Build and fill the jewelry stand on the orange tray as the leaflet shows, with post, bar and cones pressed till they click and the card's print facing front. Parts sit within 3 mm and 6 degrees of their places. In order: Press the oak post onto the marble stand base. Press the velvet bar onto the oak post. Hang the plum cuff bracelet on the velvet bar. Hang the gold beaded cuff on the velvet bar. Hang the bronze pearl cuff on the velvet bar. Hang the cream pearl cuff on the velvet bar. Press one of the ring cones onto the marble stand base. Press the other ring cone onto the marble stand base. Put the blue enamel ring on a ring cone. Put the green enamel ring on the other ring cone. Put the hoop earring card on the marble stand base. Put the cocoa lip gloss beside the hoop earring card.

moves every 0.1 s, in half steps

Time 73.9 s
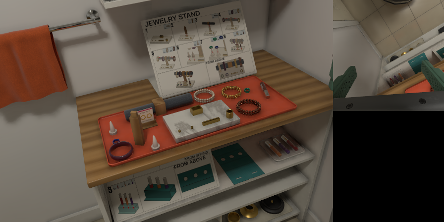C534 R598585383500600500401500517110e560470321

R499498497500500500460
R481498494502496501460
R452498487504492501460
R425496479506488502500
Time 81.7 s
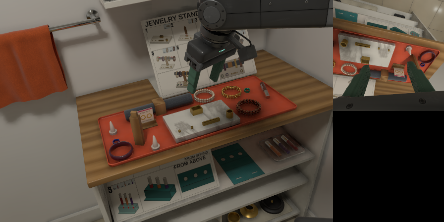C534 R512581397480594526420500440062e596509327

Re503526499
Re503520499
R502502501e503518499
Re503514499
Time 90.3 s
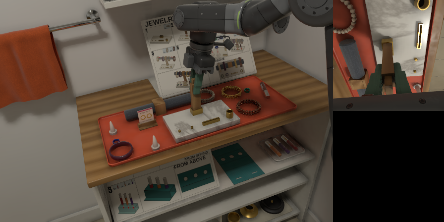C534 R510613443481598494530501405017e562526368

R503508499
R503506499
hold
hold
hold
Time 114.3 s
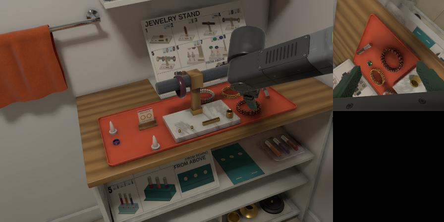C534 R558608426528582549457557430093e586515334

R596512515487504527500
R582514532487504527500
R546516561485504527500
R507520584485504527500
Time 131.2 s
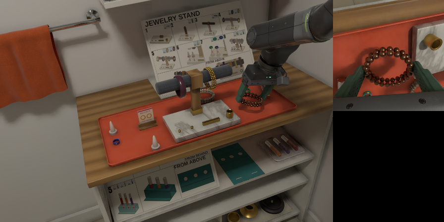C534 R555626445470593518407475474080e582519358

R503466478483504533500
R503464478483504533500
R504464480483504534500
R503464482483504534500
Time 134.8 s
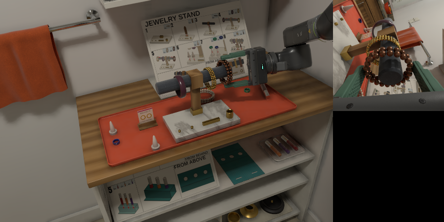C534 R534602452400508498492403524080e591531386

R489510494
R499508497
R501504498
hold
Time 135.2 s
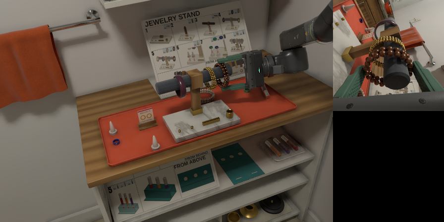C534 R531604451400508498492403524080e590531387

hold
R501500498500500500519
hold
hold
hold
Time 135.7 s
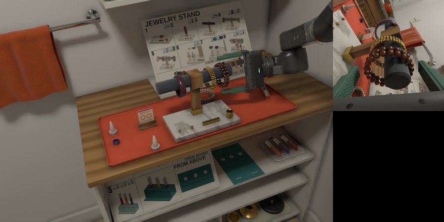C534 R531605451400508498492403525099e590532387

hold
hold
R532496498
R561494498503498499500
R561500492516494497500
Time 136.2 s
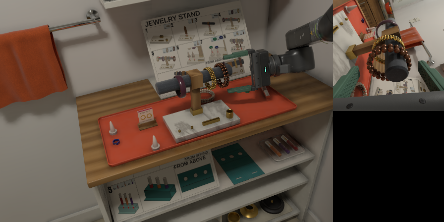C534 R538604451400508497492403524099e593531386

R545508483526488496500
R538514474532486493500
R532520470533486494500
R527522467533486494500
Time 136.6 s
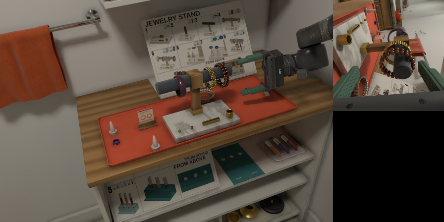C534 R547607446401514491486401500099e596531386

R525524466534486492500
R524526470534486492500
R522530477532486493500
R512528502532486493500
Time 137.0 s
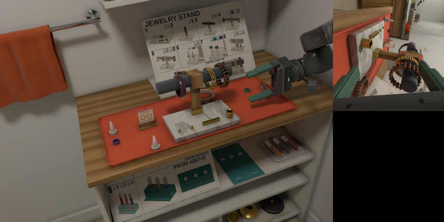C534 R552614440404522485482405473099e597531386

R501522523534486492500
R493516536534486492500
R490508539532486493500
R489504541532486493500
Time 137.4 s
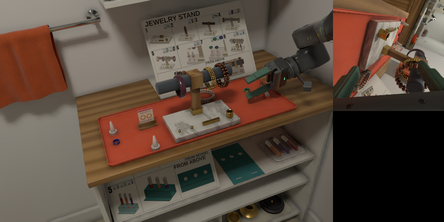C534 R552617446407531482481415451099e595534390

R487504540533488494500
R487504542533488494500
R487502542534488492500
R487502542534488492500
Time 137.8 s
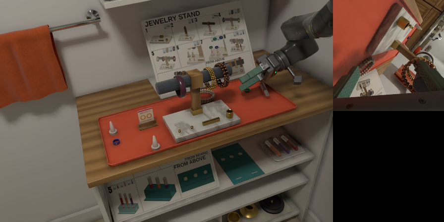C534 R549618456411541481483431430099e592536393

R485502539533486494500
R485502539532486493500
R485502541532488493500
R481500540533488494500
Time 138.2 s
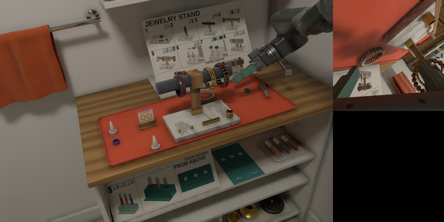C534 R546619466416551484489455411099e589538396

R480500538533488494500
R475500532533488494500
R467502525533488494500
R463504509534486492500
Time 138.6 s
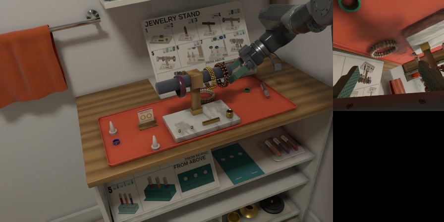C534 R540620474420559490497479402099e585539397

R461506496532488493500
R461514492525490495500
R464518493518494495500
R478514495
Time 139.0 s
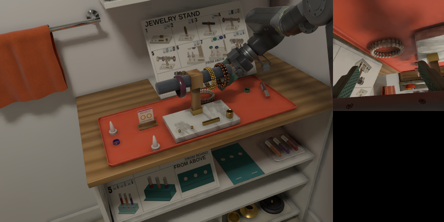C534 R531623474424564496504499400099e580538395

R495502496504500501500
hold
R503498499500500500500
R498500499
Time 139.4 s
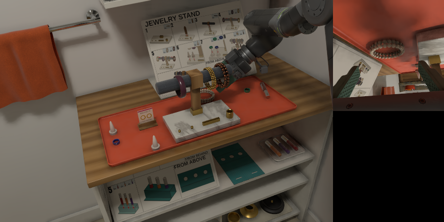C534 R531624473423564497505500400099e580537394

R484512499
R467526498
R461534498
R463532497
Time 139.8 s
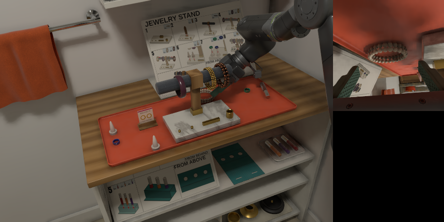C534 R526628474424564496505500400099e576540397

R470526497
R478516497
R489508496
hold
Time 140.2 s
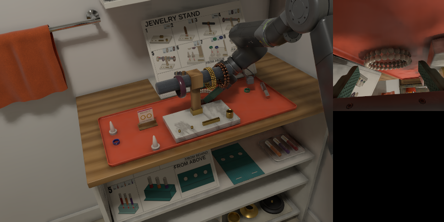C534 R519633473424564496505500400099e574542398

hold
hold
hold
R501498498500500500470
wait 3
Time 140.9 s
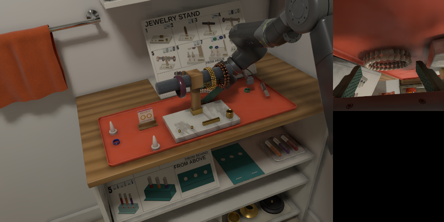C534 R519634473424564496505500400080e574542398

hold
hold
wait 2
R497482501501500498500
R490468505500500494500
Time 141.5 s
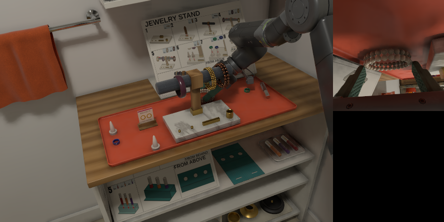C534 R519632474424565496504500400077e573541398

R471466512500498487500
R455474515500498479500
R446484504499496470500
R445488489501496465500
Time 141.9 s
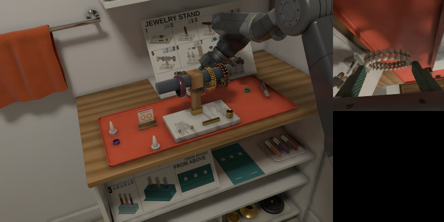C534 R510627476435576494507498400077e566542396

R448490477501496463500
R453488470499496462500
R453490469499496462500
R453490469499496462500
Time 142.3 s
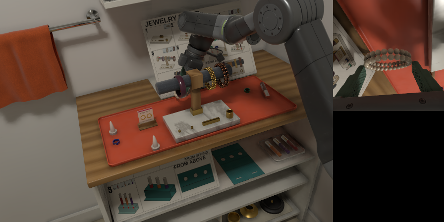C534 R499625471460591492509495400077e554543392

R455488469499496462500
R456488467499496462500
R455488469499496462500
R457488470499496464500
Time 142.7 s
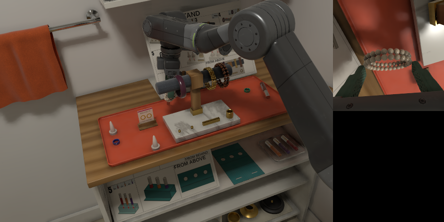C534 R488623464489599490510492401077e540549390

R458488472501496465500
R458486472504496466500
R459484477517498474500
R462478482531500482500
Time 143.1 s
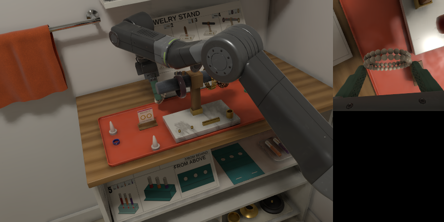C534 R478620459514599496510494401077e527559388

R468468482536500486500
R476462482536500486500
R482456484536500486500
R485454481536500486500
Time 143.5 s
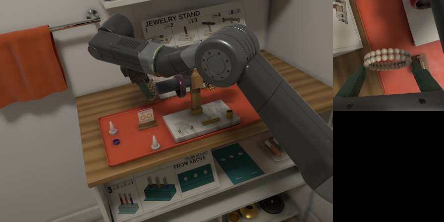C534 R472612456525594522510520403077e523554378

R487454475536500486500
R488454473536502486500
R488454471536502486500
R491460468536500486500
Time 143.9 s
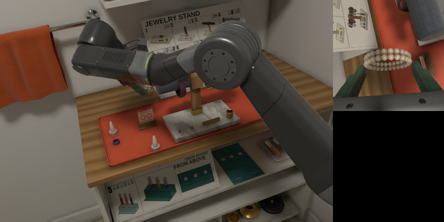C534 R469602450535581546513545412077e521550368

R498470460536500486500
R505484451533500487500
R513504445529500488500
R521518446524500489500
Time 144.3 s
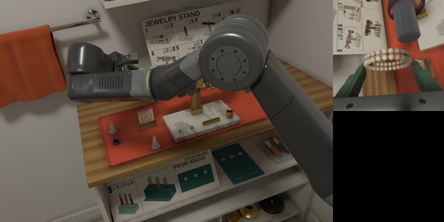C534 R469599440542563565519564426077e523544358

R527520460517500493500
R528514477509502497500
R520506490505502497500
R510502495
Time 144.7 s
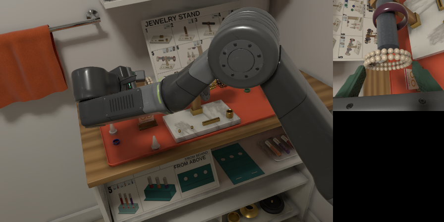C534 R474602434545554571521570432077e525541354

hold
hold
R502500501
hold
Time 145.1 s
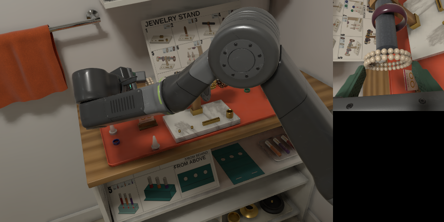C534 R475603434545554571522570432077e525541354

hold
hold
R502498501
R504498501
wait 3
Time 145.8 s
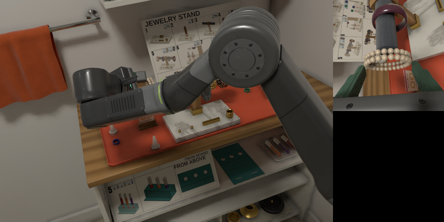C534 R475603434545554571522570432077e525541354

R523500505502500501500
R544500512
R550502516
R544506514
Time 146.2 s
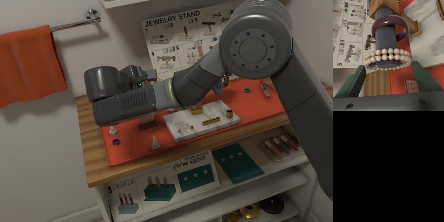C534 R481603436545554571521571433077e530538354

R529508507
R514510502
R504508501
R502504501
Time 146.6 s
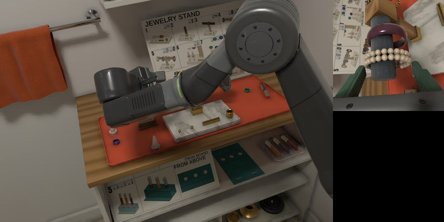C534 R486605437545554571521571433077e532536355

hold
hold
hold
R503500499500500500514
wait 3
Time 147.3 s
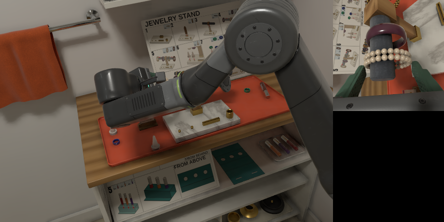C534 R486606437545554571521571433083e532536355

hold
R500498500
hold
hold
hold
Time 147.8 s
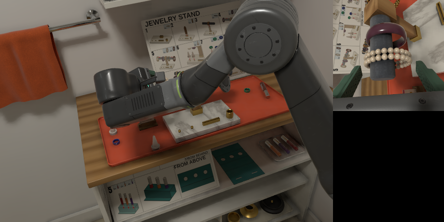C534 R486606437545554571521571433091e531537355

R489480476
R473466454499500502500
R467470452491502514500
R467486466484506524500
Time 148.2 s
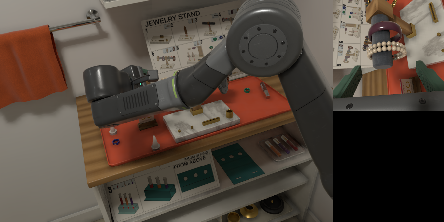C534 R481601430543558569518570431091e532535351

R466498481482510530500
R462510488480510529500
R461516496480508529500
R463520503480508531500
